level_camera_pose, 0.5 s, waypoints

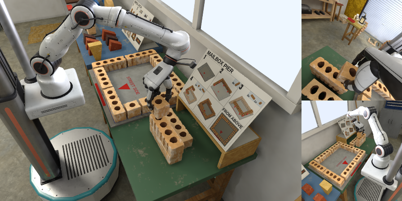R 31 719 768, 6 99 -9, -86 0 -51, 40, tips 22 25 177, 22 109 178, 9 64 89, -15 61 79, -31 59 72. Base. Camera 961, -1 67 74, 100 1 0
R508680442506599491414500449040t500500500i500500500m500500500r500500500l500500500 B500500500

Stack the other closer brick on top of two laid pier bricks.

R483682486507600494441499420025t502527495i503472495r500501499l501500500
